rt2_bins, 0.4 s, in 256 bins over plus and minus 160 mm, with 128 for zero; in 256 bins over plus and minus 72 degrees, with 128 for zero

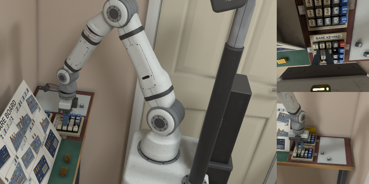R 463 -137 45, 0 0 -100, 11 -99 0, 17. Base. Camera 120 1109 977, 4 -86 -51, -98 -12 13

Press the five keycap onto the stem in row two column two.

0 128 128 128 128 128 128 180 128 128 128
